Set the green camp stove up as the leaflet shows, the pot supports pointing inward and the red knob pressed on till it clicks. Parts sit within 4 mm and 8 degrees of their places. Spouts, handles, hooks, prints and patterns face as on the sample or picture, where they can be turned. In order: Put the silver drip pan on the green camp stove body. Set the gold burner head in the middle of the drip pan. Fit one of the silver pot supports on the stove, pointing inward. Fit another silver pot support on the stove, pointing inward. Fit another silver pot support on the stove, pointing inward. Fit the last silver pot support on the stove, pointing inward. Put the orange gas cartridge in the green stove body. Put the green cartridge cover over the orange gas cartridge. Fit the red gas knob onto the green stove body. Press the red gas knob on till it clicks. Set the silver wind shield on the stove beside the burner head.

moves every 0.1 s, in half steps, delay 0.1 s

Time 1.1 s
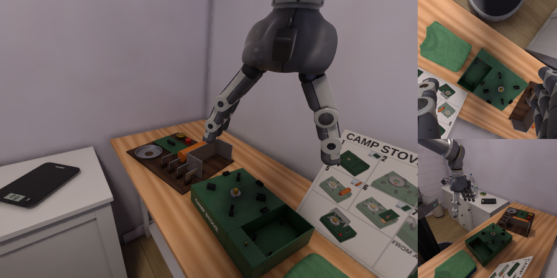C527 R525537323500600500409500542152t500408676i530590678m500590678r470590678e477439241

hold
B500500503
B500500511
B500500522
B500500533
R498500502 B500500542
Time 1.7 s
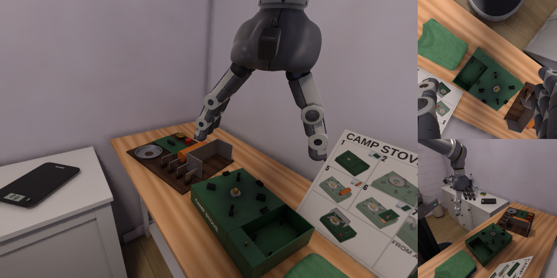C527 R520537326500600500408500538152t500408676i530590678m500590678r470590678e476439242

B500500551
R498500500 B500500559
B500500566
B500500571
R498500500 B500500574
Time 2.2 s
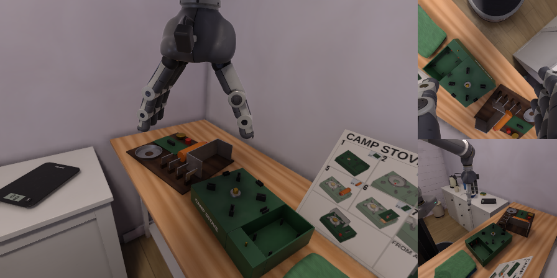C527 R492537337500600500401500517152t500408676i530590678m500590678r470590678e468439246

B500500576
B500500578
B500500577
B500500575
B500500571
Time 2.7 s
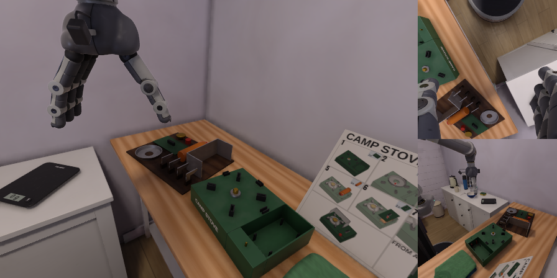C527 R452537343500600500401500487152t500408676i530590678m500590678r470590678e456439248

B500500567
B500500560
B500500552
B500500543
R502498502 B500500534
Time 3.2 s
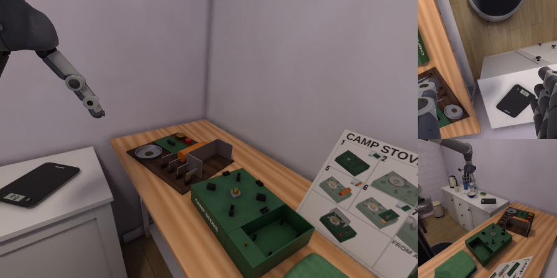C527 R421537338500600500406500465152t500408676i530590678m500590678r470590678e446439247

B500500524
R504500500 B500500513
B502500502
B509500492
B519500484
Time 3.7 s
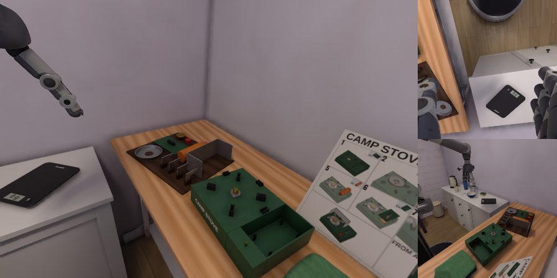C527 R413536337500600500409500459152t500408676i530590678m500590678r470590678e443439247

B530499476
R501502506 B539499468
B547498463
B554498458
B560498454
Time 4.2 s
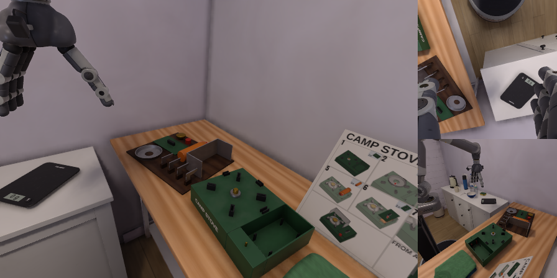C527 R422536360500600500405500470152t500408676i530590678m500590678r470590678e441439264

R500502502 B564497450
B566497447
B565497449
B564497450
B561497452
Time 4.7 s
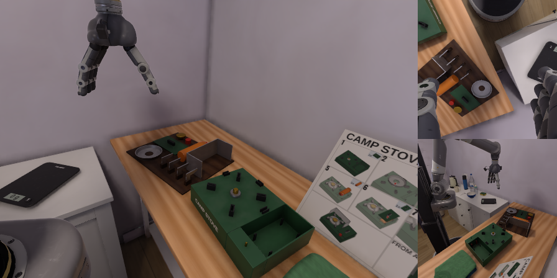C527 R440537397500600500401500489152t500408676i530590678m500590678r470590678e441439299

B556497456
B550498461
B542498468
B533499475
B523499483
